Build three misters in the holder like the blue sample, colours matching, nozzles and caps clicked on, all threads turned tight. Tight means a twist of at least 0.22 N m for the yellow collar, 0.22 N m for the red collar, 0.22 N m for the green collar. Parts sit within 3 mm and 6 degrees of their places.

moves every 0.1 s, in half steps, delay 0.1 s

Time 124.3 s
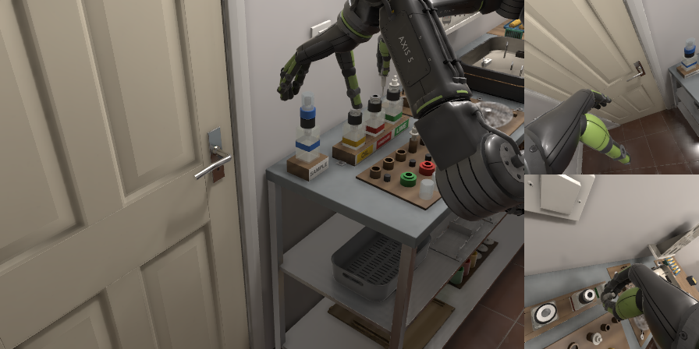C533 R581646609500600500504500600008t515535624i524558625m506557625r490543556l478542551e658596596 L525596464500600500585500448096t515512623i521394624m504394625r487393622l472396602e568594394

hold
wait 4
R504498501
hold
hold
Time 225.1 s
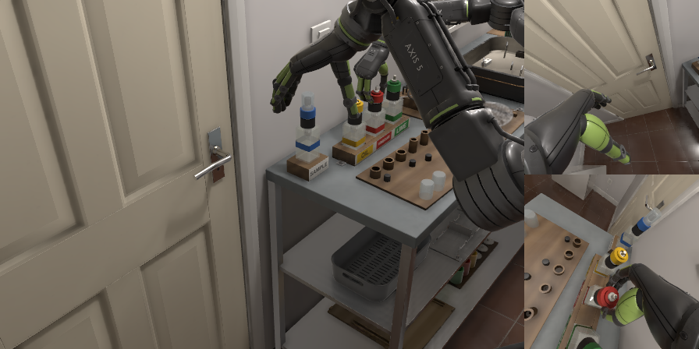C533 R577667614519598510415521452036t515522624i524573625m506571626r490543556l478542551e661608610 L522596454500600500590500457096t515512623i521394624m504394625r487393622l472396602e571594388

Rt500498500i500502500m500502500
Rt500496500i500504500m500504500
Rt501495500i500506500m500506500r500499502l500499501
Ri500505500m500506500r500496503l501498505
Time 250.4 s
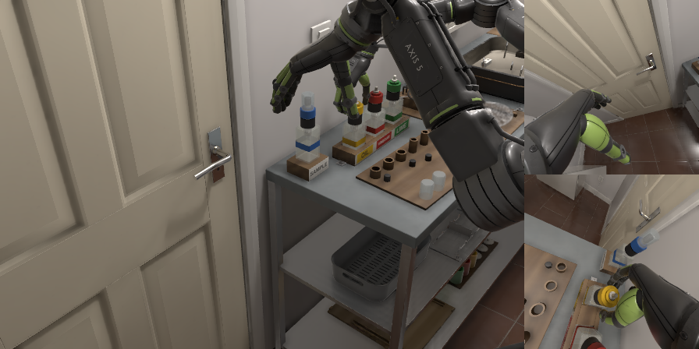C533 R561667595518598510416521450048t515516624i523578626m506578625r490541562l478539556e646604604 L522596454500600500590500457096t515512623i521394624m504394625r487393622l472396602e571594388

Rr500500502
R502498499500498500500r500500502l500500502
R502498499500468500500
R504498499500426500500
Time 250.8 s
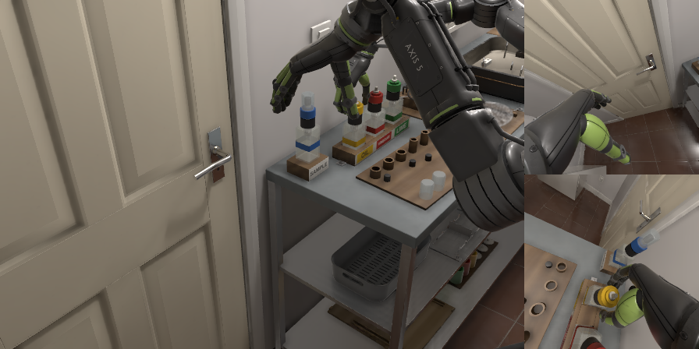C533 R561667596518598511418521447048t515516624i523578626m506578625r490541565l479539558e646604604 L522596453500600500590500457096t515512623i521394624m504394625r487393622l472396602e571594388

R504498499500402500500r500500501l500500501
R504498499500394500500
R506498498501394502500
R506498498501394502500
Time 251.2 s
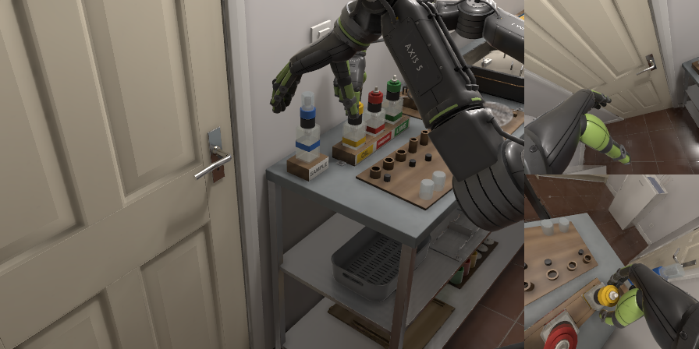C533 R560667596506598520475521406048t515516624i523578626m506578625r490541566l479539560e636610601 L522596454500600500590500457096t515512623i521394624m504394625r487393622l472396602e571594388

R506498500500394500500
R506498500500394500500
R504498501500394500500
R504500501502394499500
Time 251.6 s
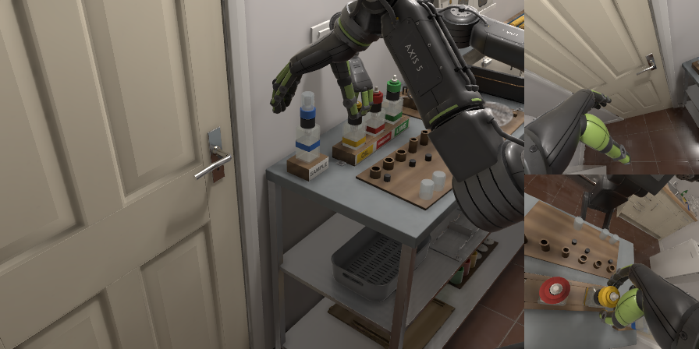C533 R560667596489598517550520416048t515516624i523578626m506578625r490541566l479539560e624613592 L522596453500600500590500457096t515512623i521394624m504394625r487393622l472396602e572594388

R505500503502394499500
R505498503501394502500
R505498503501396502500e498476494
R506498504500396500500
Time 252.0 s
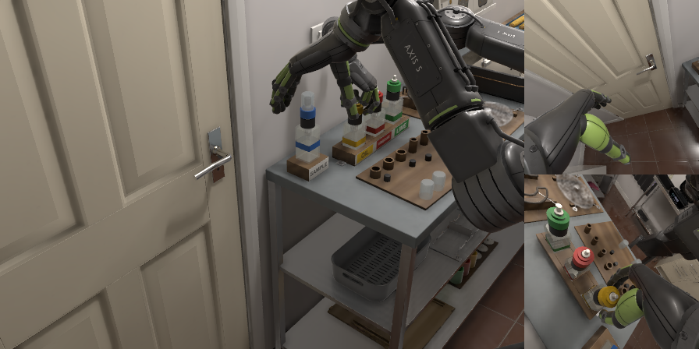C533 R560667595479598504595521478048t515516624i523578626m506578625r490541566l479539560e619612587 L522596453500600500590500457096t515512623i521394624m504394625r487393622l472396602e572594388

R503498503500394500500
R501498504500394500500
R501498504500396500500
R503498501500396500500
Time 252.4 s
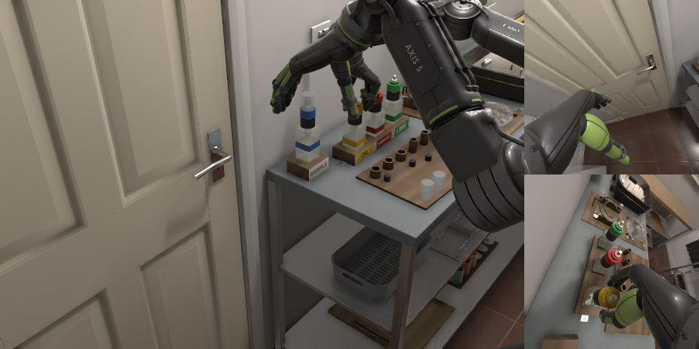C533 R560667595483598489582521554048t515516624i523578626m506578625r490541566l479539560e622606589 L522596453500600500590500457096t515512623i521394624m504394625r487393622l472396602e572594388

R503498501498396501500
R501498502498396501500
R501498502499394503500
R500500500499394503500e548494530
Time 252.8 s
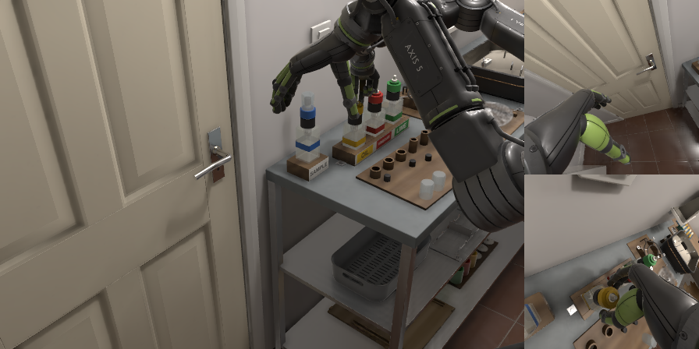C533 R560667595496598479519521596048t515516624i523578626m506578625r490541566l479539560e631603596 L522596453500600500590500457096t515512623i521394624m504394625r487393622l472396602e571594388

R502498499500396500500
R502498499500396500500
R502498499499396503500
R502498499499396503500
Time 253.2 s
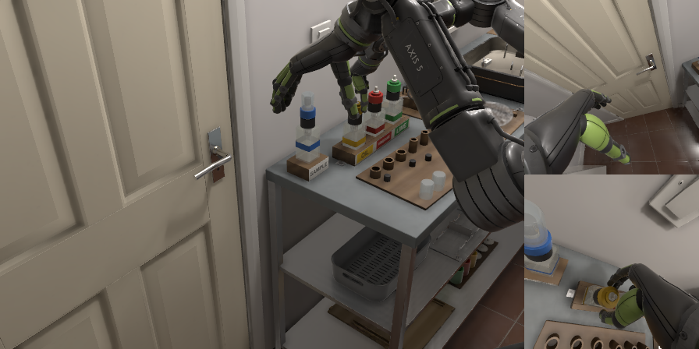C533 R560667595513598483444521580048t515516624i523578626m506578625r490541566l479539560e642603603 L522596453500600500590500457096t515512623i521394624m504394625r487393622l472396602e571594388

R502498499498396501500
R502498499498398501500
R502498499499426503500
R502498499501468502500
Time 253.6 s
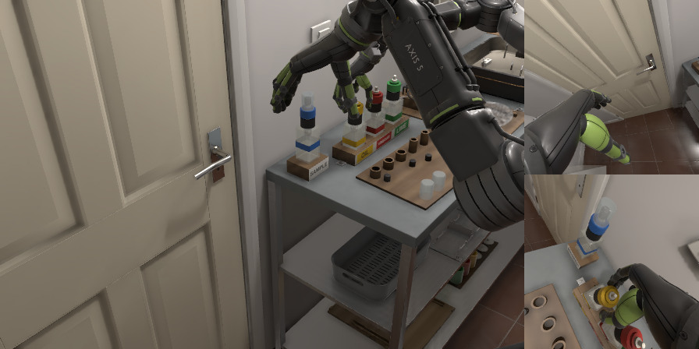C533 R561667595521598496404521519048t515516624i523578626m506578625r490541566l479539560e650608607 L522596454500600500590500457096t515512623i521394624m504394625r487393622l472396602e571594388

hold
Rt500501500i500498500m500499500
Rt500505500i500494500m500495500
hold
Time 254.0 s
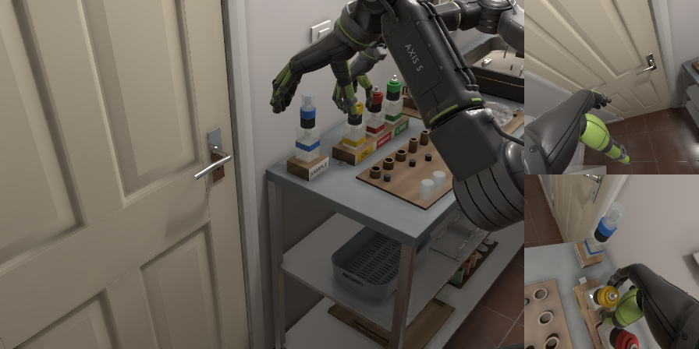C533 R561667595521598498403521512047t515516624i523577626m506578625r490541566l479539560e650610607 L522596453500600500590500457096t515512623i521394624m504394625r487393622l472396602e571594388

Rt500505500i500494500m500495500
Rt500501500i500499500m500495500
Rt500499500m500495500
Rt500501500i500497500m500499500
Rt501510498i500493499m500498499r500500499l500500499
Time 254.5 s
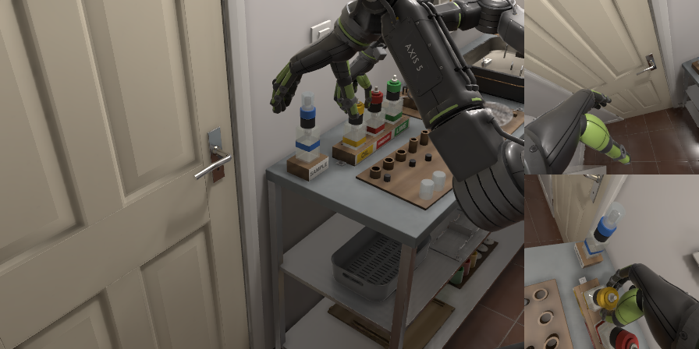C533 R561667595521598498403521513039t515518625i523574626m506572626r490541566l479539560e650610607 L522596454500600500590500457096t515512623i521394624m504394625r487393622l472396602e571594388

Rt502518497i500491498m500495498r500500497l501500497
R503500501500526500500m500494498e494488496
R503500501500566500500t502517497i499490498m500493498r500500497l501501497
R504498501499594498500i498489498m500492498r500500497l501501497
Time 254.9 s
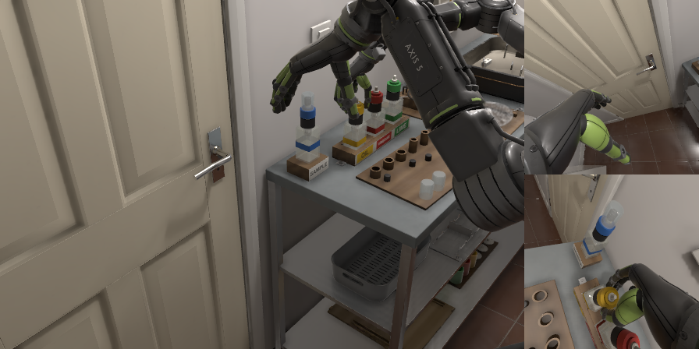C533 R561667596520598496404521520036t514521624i525573626m506571625r490541564l479539557e650609607 L522596454500600500590500457096t515512623i521394624m504394625r487393622l472396602e571594388

R504498501499604498500t502518496
R503498501502606499500t503519495i498488497m499491497r500500497l500500498
R502498499502606499500t503522495i498487497m499490497r500500497l500500498e450480470
R504498499500606500500l500500498
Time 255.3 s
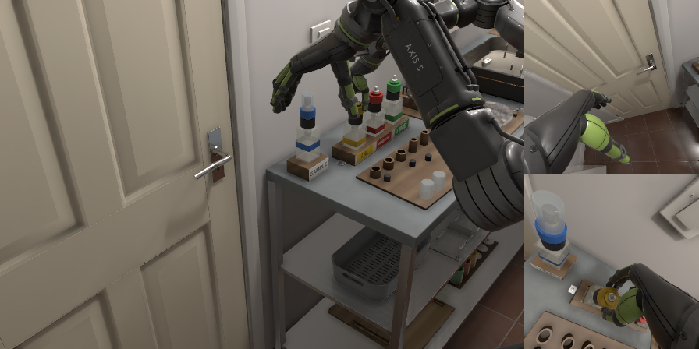C533 R561667596512598483443521580036t514521624i524572626m506571625r491541561l479540554e644604604 L522596453500600500590500457096t515512623i521394624m504394625r487393622l472396602e571594388

R506498498499606498500t504522495r499501497l500501498
R504498499501606497500
R504498499501606497500
R503498497499606498500
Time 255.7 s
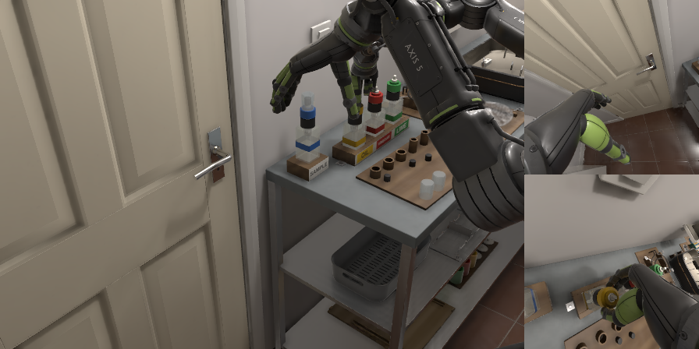C533 R561667596496598480518521596035t514521624i524572626m506571625r490541557l479541552e633603597 L522596453500600500590500457096t515512623i521394624m504394625r487393622l472396602e571594388

R503498497500606500500r500501499l500501499e452512464
R503498497500606500500
R504498499500606500500
R504498499500604500500
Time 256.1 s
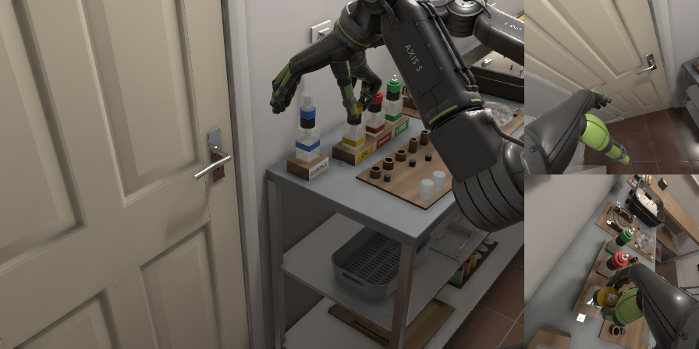C533 R560667595483598489582521553035t514521624i524572626m506571625r490542556l478542551e623605590 L522596453500600500590500457096t515512623i521394624m504394625r487393622l472396602e571595389

R504498499500604500500
R503498497500606500500
R503498497500606500500
R502498499500604500500
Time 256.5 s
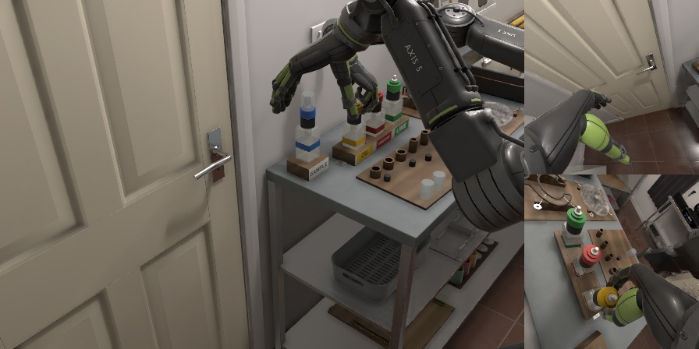C533 R560667595480598505595520478035t514521624i524572626m506571625r490542556l478542551e618611586 L522596453500600500590500457096t515512623i521394624m504394625r487393622l472396602e571595389

R503498501501604502500
R503498501501606502500
R503498501500606500500
R503498501500606500500e552490542
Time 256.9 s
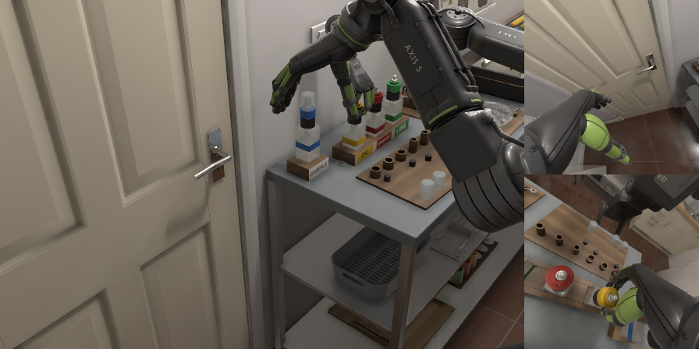C533 R560667595489598518551521416035t514521624i524572626m506571625r490542556l478542551e622613590 L522596453500600500590500457096t515512623i521394624m504394625r487393622l472396602e572595388

R503498501501606502500
R501498502503606501500
R501498502500604500500
R503498501500604500500
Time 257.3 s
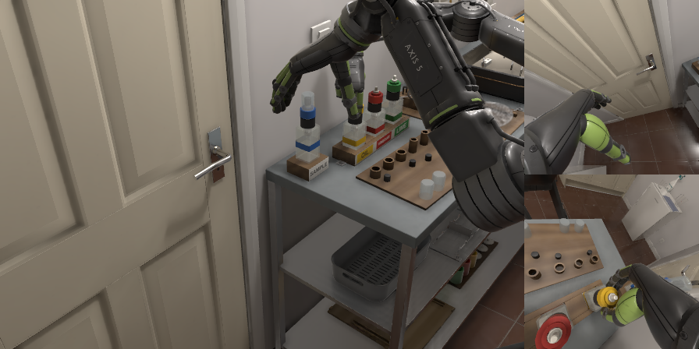C533 R560667596506598520475521406035t514521624i524572626m506571625r490542556l478542551e634611600 L522596453500600500590500457096t515512623i521394624m504394625r487393622l472396602e572594388

R503498501503606501500
R503498501503582501500t502511498i499493499m500495499e537470511
R504498501501538502500t500501500i500499500m500499500
Rt500498500i500502500m500502500
